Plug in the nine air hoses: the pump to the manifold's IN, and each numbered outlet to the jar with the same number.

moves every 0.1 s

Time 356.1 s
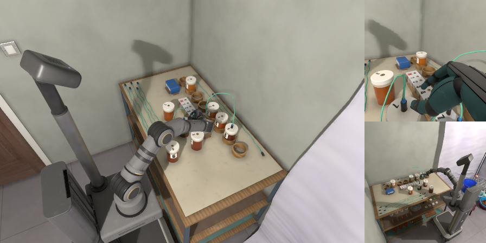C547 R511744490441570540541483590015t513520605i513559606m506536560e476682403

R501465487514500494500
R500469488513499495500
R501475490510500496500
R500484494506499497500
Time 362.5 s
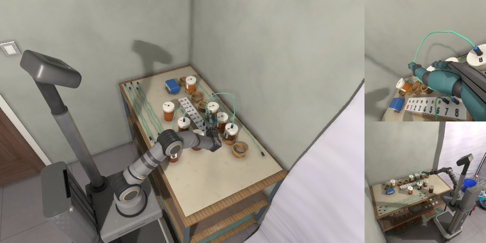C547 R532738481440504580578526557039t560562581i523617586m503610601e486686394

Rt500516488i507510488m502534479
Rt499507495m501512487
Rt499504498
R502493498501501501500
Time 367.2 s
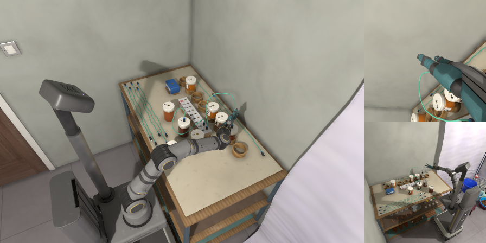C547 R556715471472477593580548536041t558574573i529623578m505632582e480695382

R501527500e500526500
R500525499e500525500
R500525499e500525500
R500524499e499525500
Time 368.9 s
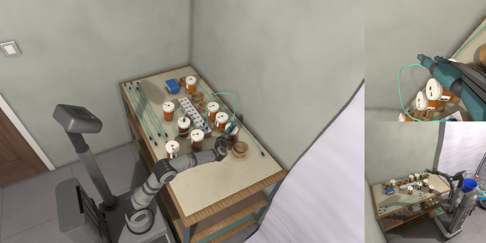C547 R556738471474476593580549535041t558574573i529623578m505632582e479720382

R519500490503509509500
R524499487505512511500
R528500483506514512500
R529502482506515512500
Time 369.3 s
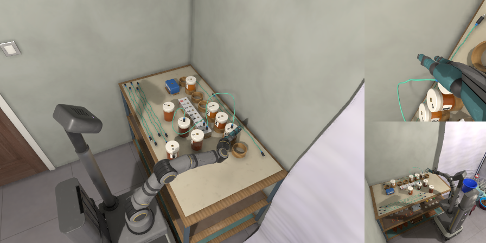C547 R565738467491468594577558527041t558574573i529623578m505632582e480720381

R529505480506515512500
R528507479506516512500
R527507478506516512500
R527507477506516511500
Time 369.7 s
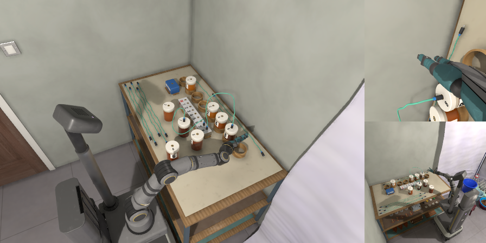C547 R576740460513462591572567517041t558574573i529623578m505632582e481720380

R527507476507516511500
R526508475507516510500
R523507477506514509500
R519506479504512508500
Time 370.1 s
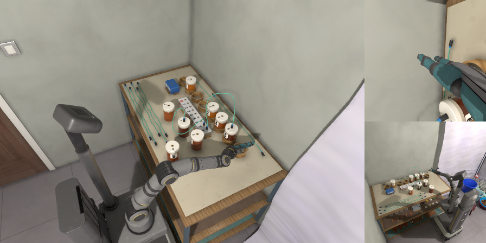C547 R585742451534458584567574510041t558574573i529623578m505632582e481721380

R514505484503509506500
R510503488502507504500
R505502493502504502500
hold
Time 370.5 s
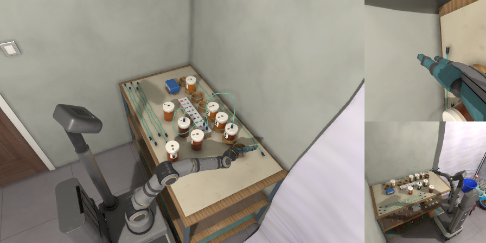C547 R588744447542458580564577507041t558574573i529623578m505632582e482721380

R501500499
hold
hold
R504503509
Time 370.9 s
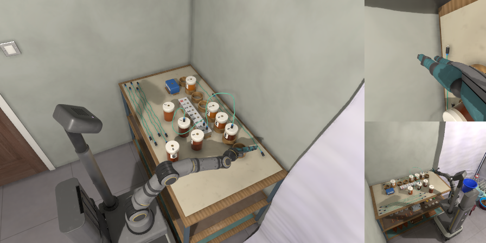C547 R589744447542457580564577507041t558574573i529623578m505632582e482721380

R509508520
R517515534501501499500
R522521541
R526529542501501498500
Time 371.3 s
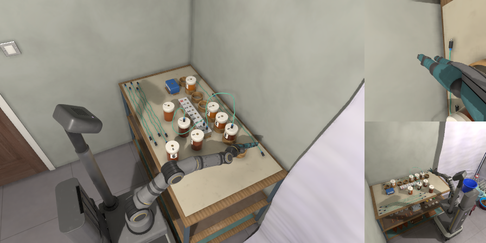C547 R594749459542456579564576507041t558574573i529623578m505632582e487728385

R527535537
R525537528
R521534520
R516527512
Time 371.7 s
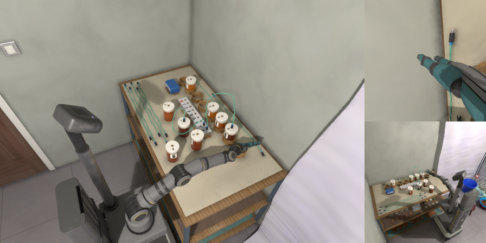C547 R603761469542456579565576508041t558574573i529623578m505632582e496747392

R512519508
R507510504
R503504502
hold
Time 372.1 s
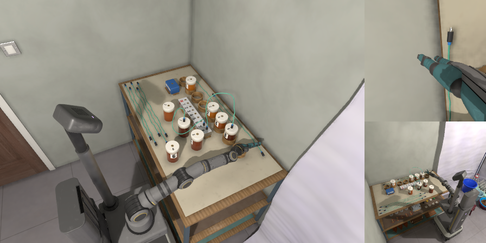C547 R605765470542456579565576508041t558574573i529623578m505632582e499757394

hold
hold
R507503491
R513507484500499500500
R516512480
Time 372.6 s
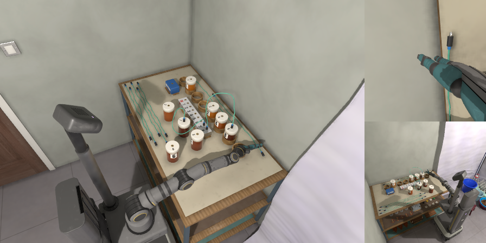C547 R608766467542456579565576508041t558574573i529623578m505632582e500759393

R513514483
R507512490
R503510494
R501506498
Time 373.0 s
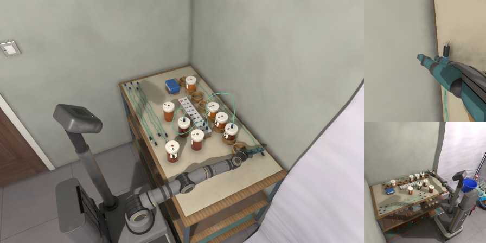C547 R610771464541456580565576508041t558574573i529623578m505631582e502765391

R500505499
R500503500m500501499
hold
hold
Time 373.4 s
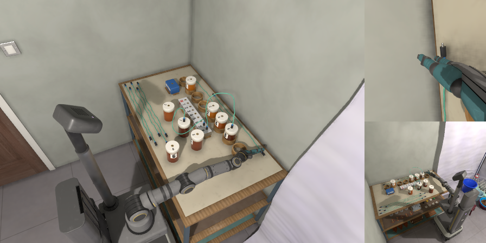C547 R610771464541456579565575508040t558574573i529623578m506630584e502765391

Rm498502497
hold
R501500499m498503496
R501501495
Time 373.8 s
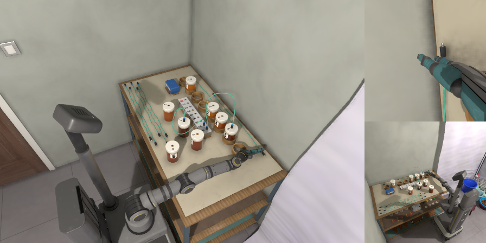C547 R610771464541456580565575508040t558574573i529623578m506631584e502766391

R501501491501501500500m498503496
R502501486500505498500m498504495
R501502485497507496500
R499504487491506493500m500505493
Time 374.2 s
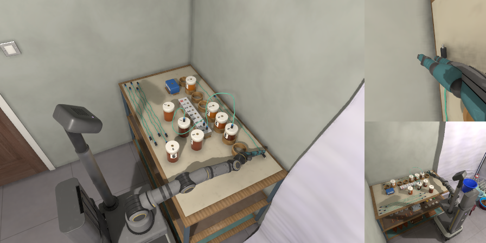C547 R610772460544455578568573504040t558574573i529623578m503630584e502760389

R497506490486502490500m500505493
R496507493482499489500m501505492
R497508495481497490500m501506491
R497508498480497491500
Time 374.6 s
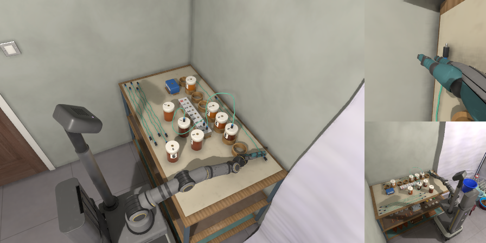C547 R609774458537465586577563492040t558574573i529623578m504630584e501756389

R497508500479498492500m501506491
R497508501479499492500m500507490
R497509502479500492500
R497510503479499493500m499506490
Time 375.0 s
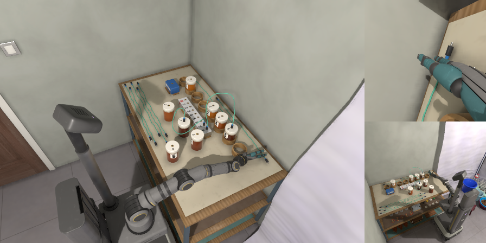C547 R607777460533484593583551480041t558574573i529623578m506632582e500754390

R497510502479499493500
R497510500479497493500
R497510499479496493500m497505492
R497510497479495494500m496504494
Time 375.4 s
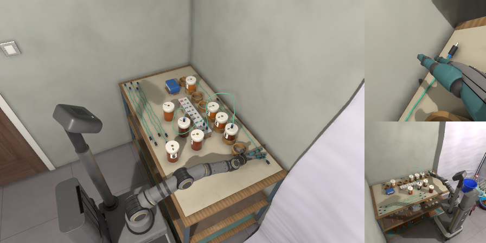C547 R606782460528504596588537472042t558574573i529623578m507634579e499753391

R497510496480495494500m496503495
R497510494480494494500m496503496
R497510493480494494500m495502498
R496510493480493495500
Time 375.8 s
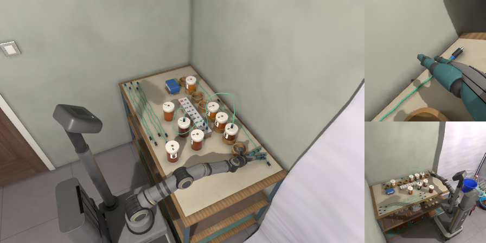C547 R605786459523525594593523471042t558574573i529623578m506635578e499752391

R496510492481493495500m495500499
R497510491481493495500m496500500
R497510490481493494500
R498509489481492494500m495500500
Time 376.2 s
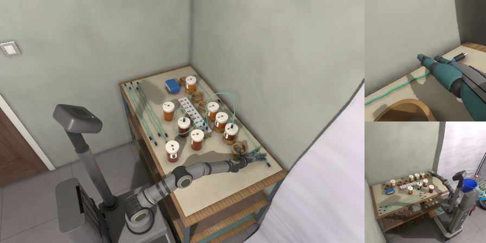C547 R603790456517545588597510476042t558574573i529623578m505633580e498752392

R497509488481492494500
R498509486481492494500m495500500
R498509486481492494500
R499509485482492494500m496500500
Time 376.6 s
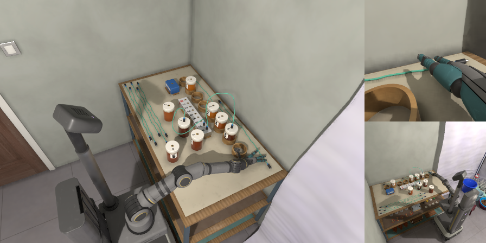C547 R603794451513563577599497486041t558574573i529623578m505633581e498751393

R499509484482492494500
R500509483482492493500
R500509482482492493500m495500500
R500508483484492493500e498498501
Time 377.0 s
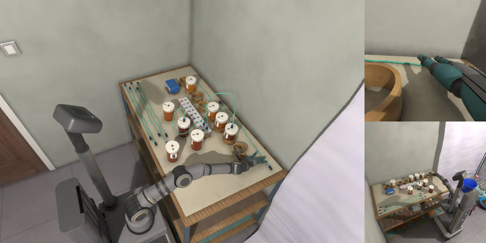C547 R603797445512577562599486498042t558574573i529623578m505633581e498750392

R500507483486493494500m495499501
R500505486489495495500
R501504489491497497500
R500503493495498498500m496499502
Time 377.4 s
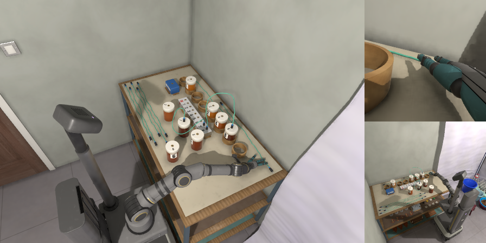C547 R603799441513584552598480507041t558574573i529623578m504633581e497749392

hold
Rm496498502
R500500499500501501500m496498503
hold
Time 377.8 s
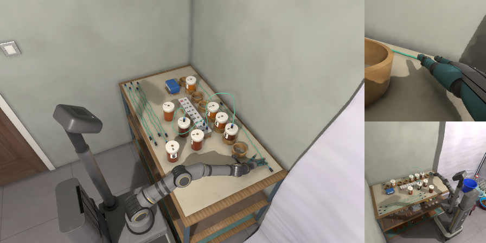C547 R603799440514585551598480508042t558574573i529623578m505633581e497749392

R500500499m496498503
Rm496497503
hold
R500499499m496498503
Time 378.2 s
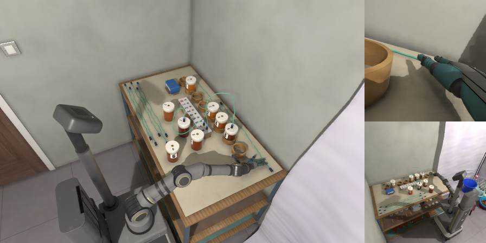C547 R603799440514585551598480508041t558574573i529623578m505632581e497749392

R500490499499500500500
R501480500497499499500
R504476501493496497500
R506479501489494496500m502500499
